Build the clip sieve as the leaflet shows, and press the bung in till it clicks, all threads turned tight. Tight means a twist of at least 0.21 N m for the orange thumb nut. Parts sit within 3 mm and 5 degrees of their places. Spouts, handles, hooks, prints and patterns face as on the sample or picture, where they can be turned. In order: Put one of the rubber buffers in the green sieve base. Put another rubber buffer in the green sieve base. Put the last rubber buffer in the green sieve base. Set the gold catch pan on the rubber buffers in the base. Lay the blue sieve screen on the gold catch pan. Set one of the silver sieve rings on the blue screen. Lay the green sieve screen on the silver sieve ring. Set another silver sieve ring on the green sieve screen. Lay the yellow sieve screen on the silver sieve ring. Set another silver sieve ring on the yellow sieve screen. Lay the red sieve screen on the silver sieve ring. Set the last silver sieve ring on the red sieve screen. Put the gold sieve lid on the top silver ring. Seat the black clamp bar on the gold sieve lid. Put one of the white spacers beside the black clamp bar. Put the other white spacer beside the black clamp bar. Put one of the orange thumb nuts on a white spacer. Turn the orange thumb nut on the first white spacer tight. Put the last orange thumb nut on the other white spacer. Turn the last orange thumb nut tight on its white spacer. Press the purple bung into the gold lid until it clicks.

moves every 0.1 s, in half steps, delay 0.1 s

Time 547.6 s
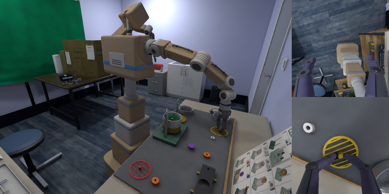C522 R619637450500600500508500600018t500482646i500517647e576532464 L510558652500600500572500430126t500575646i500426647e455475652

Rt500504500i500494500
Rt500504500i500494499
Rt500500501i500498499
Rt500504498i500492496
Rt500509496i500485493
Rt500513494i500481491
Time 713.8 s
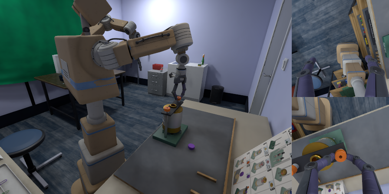C522 R551587464500600500586500551026t500479646i500521646e534499416 L478558551500600500560500420126t500575646i500426647e424474559

R496494500500522500500
R496494500500504500500
hold
Rt500509497i500487496
R496496500500496500500t500503499i500495499
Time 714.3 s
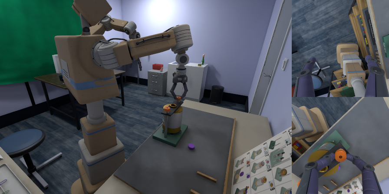C522 R551587464500600500597500526026t500479646i500521646e534501416 L478558551500600500560500420126t500575646i500426647e424474559

R496496500500486500500t500499500i500501500
R496496500500448500500t500497500i500503500
R496496500500410500500t500495500i500505500
R496498498500396500500t500494500i500505500e495484510
R496498500500392500500t500496500i500503500
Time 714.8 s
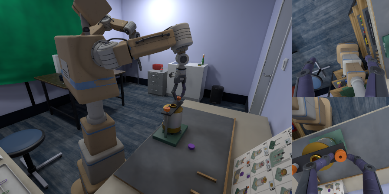C522 R551587464500600500574500567035t500474646i500526647e534499416 L478558551500600500560500420126t500575646i500426647e424474559

R498496500500390500500i500501500
R496496500500390500500
R496498498500390500500
R496498498500390500500
R498496498500390500500
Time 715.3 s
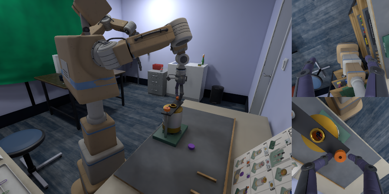C522 R551587464500600500480500598039t500472646i500528647e533495417 L478558551500600500560500420126t500575646i500426647e424474559

R498496500500390500500e500504506
R496496500500388500500
R496498500500388500500e500504506
R496496500500392500500
R496496498500390500500e500504504
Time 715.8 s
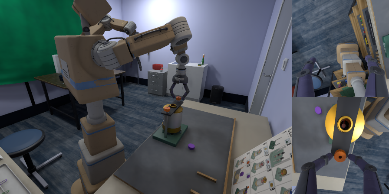C522 R551587464500600500405500532039t500472646i500528647e532494417 L478558551500600500560500420126t500575646i500426647e424474559

R496496500500392498500
R498498500500390498500e500504508
R498498500500388500500
R496498498500392500500e502508504
R496496498500390500500
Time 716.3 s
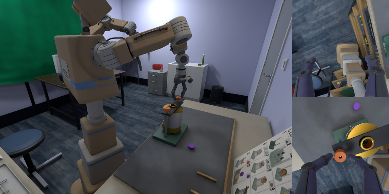C522 R551587464500600500424500435039t500472646i500528647e532494418 L478558551500600500560500420126t500575646i500426647e424474559

R496496498500390500500e500504506
R496496500500390500500
R498498500500392500500e500504506
R498496500500390500500
R496496498500392500500e500504504
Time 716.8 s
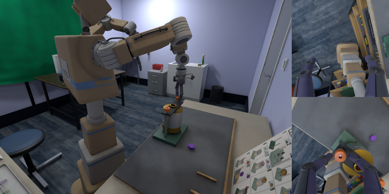C522 R551587464500600500527500404039t500472646i500528647e532494417 L478558551500600500560500420126t500575646i500426647e424474559

R496496500500390500500
R496498500500388500500e500504506
R498496500500388500500
R498498498500400500500
R496496500500436500500
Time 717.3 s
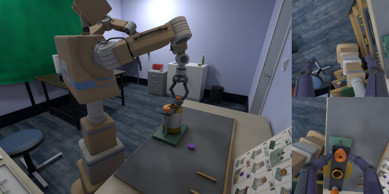C522 R551587464500600500593500463039t500472646i500528647e532494418 L478558551500600500560500420126t500575646i500426647e424474559

R496496500500476500500
hold
hold
R496498498500516500500t500506500i500494500
R494498498500536500500t500512500i500488500
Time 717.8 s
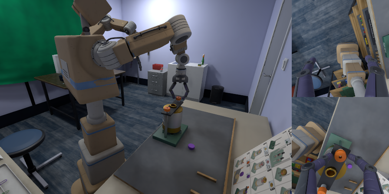C522 R551587464500600500598500481039t500472646i500528647e532493418 L478558551500600500560500420126t500575646i500426647e424474559

R494496498500568500500t500512500i500488500
R496496500500594500500t500502499i500496499
R496498500500604500500t500504497i500489495
R496498498500608500500t500509495i500483492
R496496498500608498500t500511496i500482493
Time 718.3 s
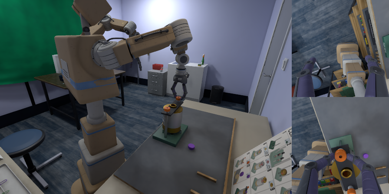C522 R551587464500600500557500418027t500478646i500522647e533496417 L478558551500600500560500420126t500575646i500426647e424474559

R496496500500606498500t500512496
R496496500500608500500e499500510
R496494500500608500500
R496494500500608500500e498498508
R496496498500608500500
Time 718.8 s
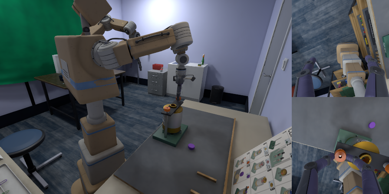C522 R551587464500600500460500408026t500478646i500521646e534499416 L478558551500600500560500420126t500575646i500426647e424474559

R496496498500608500500e500504508
R496494498500608500500e498498508
R496494498498608500500e497494510
R496494498498610500500
R494494498500610500500e500504506
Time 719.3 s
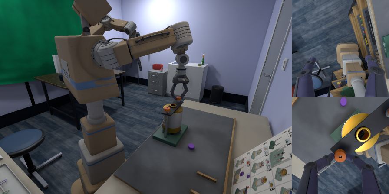C522 R551587464500600500401500486026t500478646i500521646e534498416 L478558551500600500560500420126t500575646i500426647e424474559

R494496498500608500500e498496506
R494494498500608500500
R494494498500608500500e500504506
R494494498500608500500
R494494498500608500500e498498508
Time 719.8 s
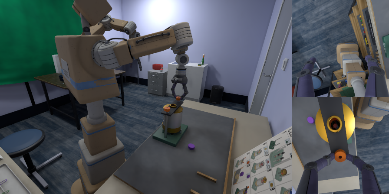C522 R551587464500600500437500577026t500478646i500521646e534499416 L478558551500600500560500420126t500575646i500426647e423474559

R494494498500606500500
R494494498500610500500e498498508
R494494498500608500500e498498508
R494494500500606500500e498500508
R494494500500610500500e498500508
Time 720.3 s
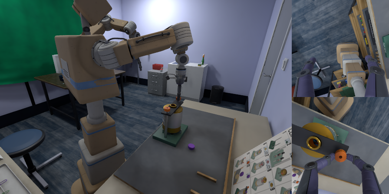C522 R551588464500600500542500591026t500479646i500521646e534499416 L478558551500600500560500420126t500575646i500426647e423474559

R494494500500608500500
R494494500500610500500
R494494500502602500500e502510502
R494494500502564500500
R496494500500522500500
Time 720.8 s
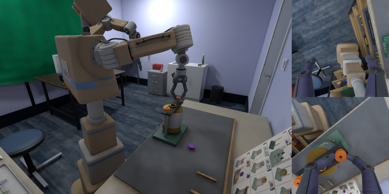C522 R551587464500600500597500526026t500479646i500522646e534501415 L478558551500600500560500420126t500575646i500426647e423474559

hold
hold
R496496500500496500500t500508497i500486495
R496496500500484500500t500503499i500495499
R494496500500448500500t500499500i500501500
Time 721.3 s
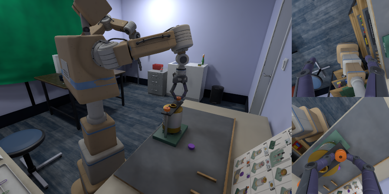C522 R551588464500600500596500527026t500479646i500522646e534501416 L478558551500600500560500420126t500575646i500426647e423474559

R494496500500410500500t500497500i500503500
R496496500500394500500t500495500i500504500
R496496500500390500500e495484510
R496498500500390500500t500497500
R496498500500392500500t500498500
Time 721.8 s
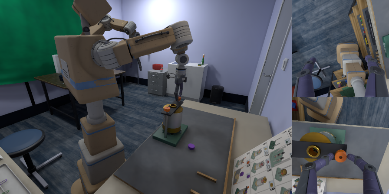C522 R550587464500600500541500591036t500474646i500526647e533498416 L478558551500600500560500420126t500575646i500426647e424474559

R498496500500392500500i500501500e493482510
R498496498500390500500e496492508
R496496498500390500500
R496498498500388500500e500504506
R496498500500390500500
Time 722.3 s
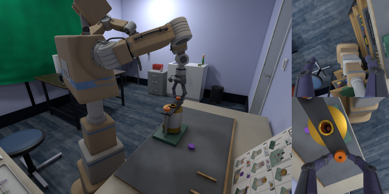C522 R550587464500600500442500582038t500472646i500527647e532495417 L478558551500600500560500420126t500575646i500426647e424474559

R496498500500392500500e500504506
R496496500500392500500
R498496498500390500500e500504506
R498496498500388500500
R496498500500388500500e500506506
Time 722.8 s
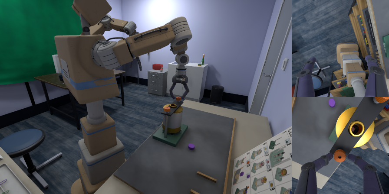C522 R550587464500600500400500492038t500472646i500527647e532495417 L478558551500600500560500420126t500575646i500426647e424474559

R496496500500390498500
R496496498500390498500e500502504
R496496500500390500500
R496498500500390500500e502508504
R498496500500388500500
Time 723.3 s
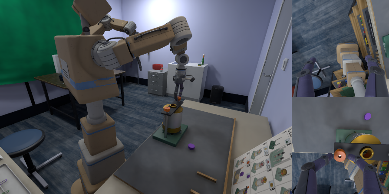C522 R550587464500600500456500410038t500472646i500527647e532494417 L478558551500600500560500420126t500575646i500426647e424474559

R498498498500390500500e500504506
R496496500500388500500
R496496498500390500500e500504506
R496496500500388500500
R496498500500390500500
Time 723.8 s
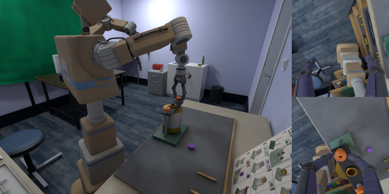C522 R550587464500600500564500423038t500472646i500527647e532494417 L478558551500600500560500420126t500575646i500426647e424474559

R498498500500392500500
R498496498500398500500
R496496498500436500500
hold
R498498500500498500500
